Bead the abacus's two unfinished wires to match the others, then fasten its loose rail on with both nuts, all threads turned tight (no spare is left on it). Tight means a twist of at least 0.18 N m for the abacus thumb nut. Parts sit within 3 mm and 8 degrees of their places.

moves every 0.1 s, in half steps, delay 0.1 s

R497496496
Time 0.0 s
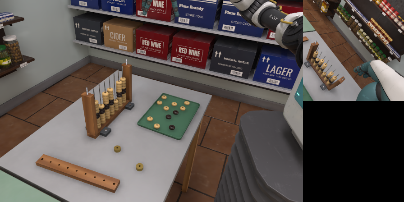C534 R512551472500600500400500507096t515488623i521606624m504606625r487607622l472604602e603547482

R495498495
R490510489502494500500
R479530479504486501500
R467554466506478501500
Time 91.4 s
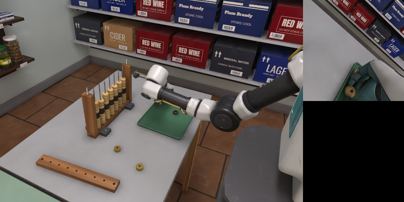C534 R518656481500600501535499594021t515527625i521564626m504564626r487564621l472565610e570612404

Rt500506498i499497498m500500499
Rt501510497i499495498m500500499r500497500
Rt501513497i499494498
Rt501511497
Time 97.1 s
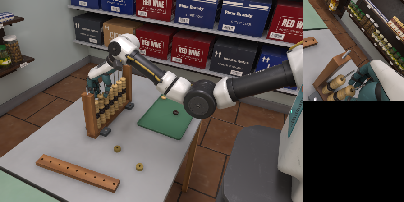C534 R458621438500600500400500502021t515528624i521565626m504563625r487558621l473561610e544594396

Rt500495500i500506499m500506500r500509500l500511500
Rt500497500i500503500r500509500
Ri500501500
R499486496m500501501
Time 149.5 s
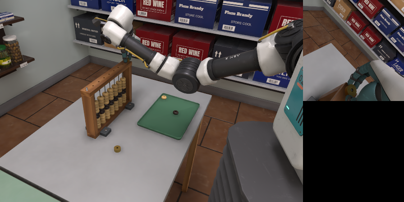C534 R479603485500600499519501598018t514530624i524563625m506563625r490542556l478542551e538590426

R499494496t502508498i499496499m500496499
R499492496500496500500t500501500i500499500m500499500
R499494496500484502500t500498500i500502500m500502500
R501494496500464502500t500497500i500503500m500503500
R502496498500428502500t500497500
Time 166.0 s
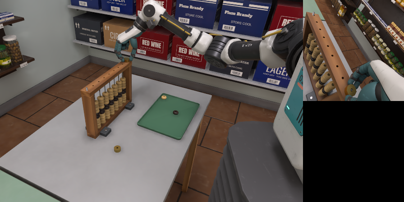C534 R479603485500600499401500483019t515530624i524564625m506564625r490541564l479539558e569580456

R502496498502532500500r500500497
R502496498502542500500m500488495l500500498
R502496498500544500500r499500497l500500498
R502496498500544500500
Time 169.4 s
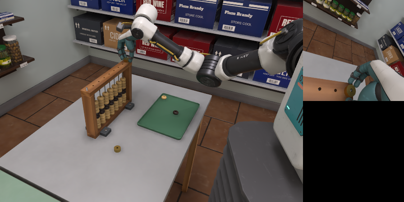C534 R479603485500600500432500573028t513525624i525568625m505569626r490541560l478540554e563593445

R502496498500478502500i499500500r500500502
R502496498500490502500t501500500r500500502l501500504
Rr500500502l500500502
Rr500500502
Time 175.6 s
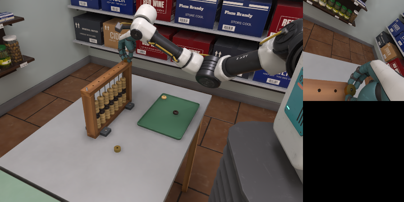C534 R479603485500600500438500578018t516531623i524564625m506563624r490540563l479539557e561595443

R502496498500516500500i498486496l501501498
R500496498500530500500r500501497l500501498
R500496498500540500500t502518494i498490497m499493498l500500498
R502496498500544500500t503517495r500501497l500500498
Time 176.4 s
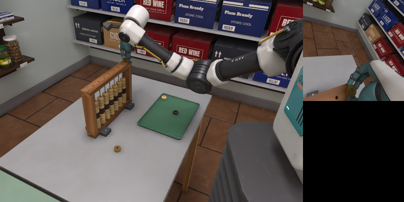C534 R479603485500600499471500596016t510531623i525562625m506563624r490541557l478541552e551596434

R502496498502544498500t511526490i497487495r500501499
R500496498500542498500t512526490m499490496
R500496498500528500500
Rt515526490r500501500
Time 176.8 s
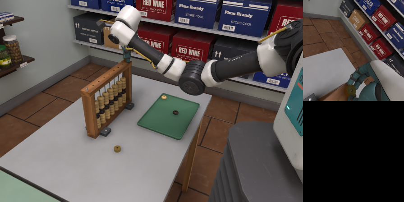C534 R479603485500600500499500600015t508532623i524562625m506562624r490542556l478542551e543593429

Rt517526490
hold
Rt517526489m500491496
Rt509514496i498493498m500495498
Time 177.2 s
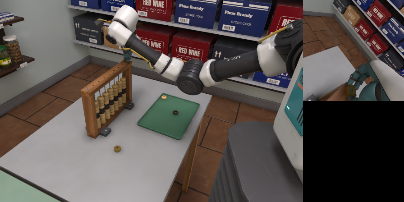C534 R479603485500600500504500600015t509532623i525562624m505562624r490543556l478542551e542593428

Rt499500500i500499500m500500501
Rt499498500i500502500m500502500
Rt500496500i500504500m500504500
Rt504491500i500509500m500509500r500499502l500499501
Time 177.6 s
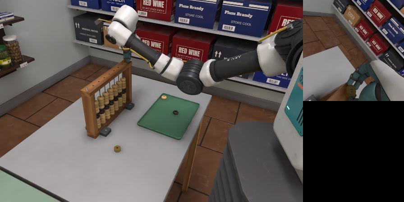C534 R479603485500600500504500600019t506530623i525564625m505563624r490543556l478542551e542593428

Rt507490501m500509501r500500504l501498505
Rt506494501i499505500m501505500r500499504l500499503
Rt504498501m501502501l501499505
R503488495t503505500i499499500m501499500r500498506l501499505
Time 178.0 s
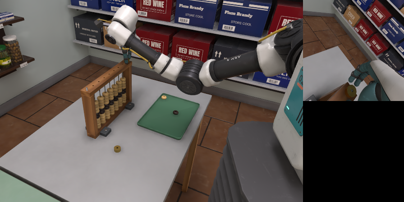C534 R479603485500600500504500600036t513521624i525572625m506572625r490542560l478540555e541593428

R502472490500496498500t502511499i499496500m500496499r500498504l501499503
R502458475502488498500t502517497i499493499m500493498r499500500l500500499
R503454455505478495500t500497501i500500501m500500501r500500502l500500501
R503466437511468494500r500500502
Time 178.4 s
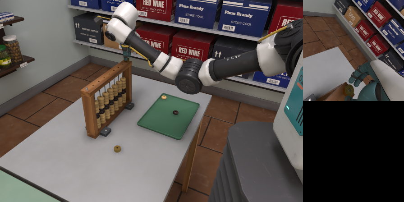C534 R479598482501600501500499600019t516533623i523567624m506567624r490541563l479540557e541593427

R503480427515464492500r500500502
R503494423517462493500t500496500m500501500r500500501
R500500421518462495500
R500504415516460498500
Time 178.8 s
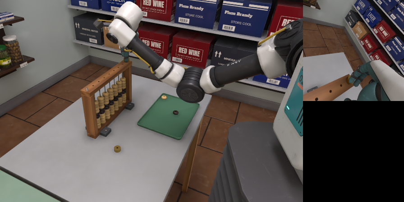C534 R479595471504599510479491597032t515523625i523570626m507571626r490541565l479539560e542599421

R499508411514460498500
R498512405512460498500
R495520398510460499500
R494532392506458499500
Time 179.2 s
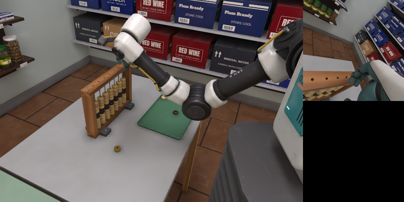C534 R478598452501598522451482585033t515523624i523570626m507571625r490540566l479539560e547610404

R492544390500458500500
R491560396494458499500
R491572408490460498500
R492586420487460496500
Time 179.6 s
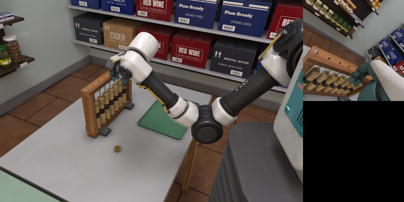C534 R477606434496597522432481571033t515523624i523570626m507571625r490540566l479539560e552616391

R493594428485460494500
R494598434483462492500
R495600436482462490500
R497598440484462490500
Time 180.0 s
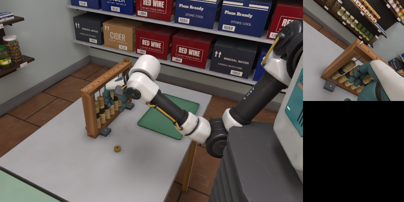C534 R475626418496599510413492549033t515523624i523570626m507571625r490540566l479539560e563622383

R500590445487460492500
R507578452489460496500
R512564460493462497500
R514550470496468499500
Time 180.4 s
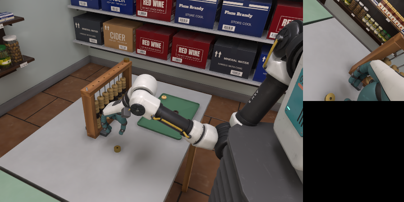C534 R475644408500600501403500525033t515523624i523570626m507571625r490540566l479539560e570625383

R511532478498474500500
R508516489498484502500
R505504495
hold
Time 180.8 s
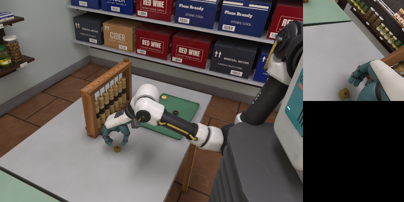C534 R477650405500600500401500510033t515523624i523570626m507571625r490540566l479539560e573625384

R500496498500500500500
hold
R502500498
R502510498
R502522498
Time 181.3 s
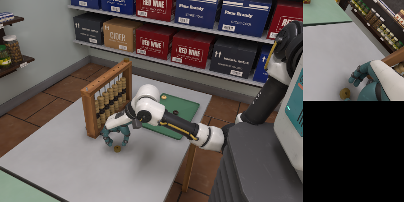C534 R477650405500600500400500510033t515523624i523570626m507571625r490540566l479539560e574626384

R502530498
R502530500500500502500
R502520500
hold
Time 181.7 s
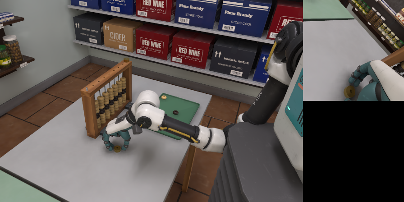C534 R477656405499600500400499510033t515523624i523570626m507571625r490540566l479539560e576626384

R502498498
Rt500506500i500494500m500494500
Rt500512500m500489500
Ri500493500m500495500
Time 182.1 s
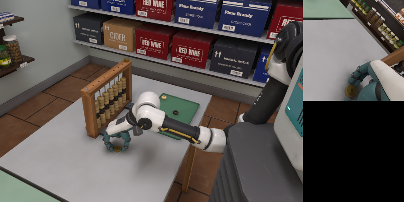C534 R477657405499600500400499510023t515527624i524566626m507565626r490540566l479539560e576626384

Rt500501500i500493500m500497500
Rt500503499i500497499m500497499
Rt501508497i499495498m499493497r500500498l500500498
R500498498t501512497r500500497
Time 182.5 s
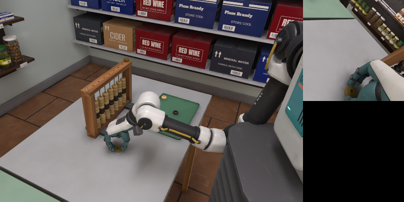C534 R477657405499600500400499510020t515528625i524563626m507563626r490540566l479539559e576626384

Rl501500497
Ri499495499r500500497
Rr500500497l501501498
Rt501512497r500500497l501500498
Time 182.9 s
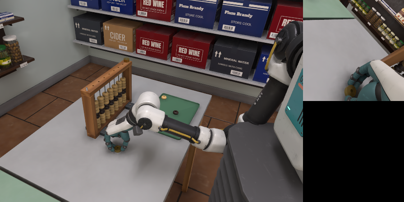C534 R477657405499600500400499510019t515529624i523563626m506563625r490540562l479539556e576626384

Rr500500497l500500498
hold
Rm500494498r500501497l500500498
R500498498
hold
R500498500r499501499l500501499
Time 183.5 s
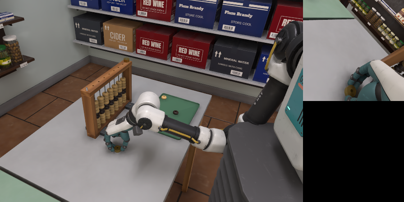C534 R477657405499600500400499510019t515529624i523563626m506563625r490541557l479540553e576626384

hold
hold
R500482498t500512497r500501499l500501499
R500462498500498500500
R498430498500494500500
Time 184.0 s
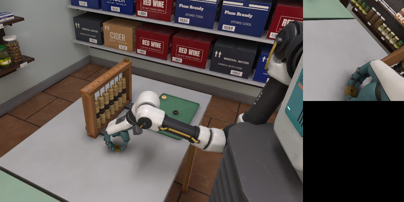C534 R477655405499600500400499510019t515529624i523563626m506563625r490542556l478541552e576626384

R496404501502490498500r500501499
R492386503502482498500i499494498
R491380505500476498500t501513496
R489378508500470500500t501514496i499493498
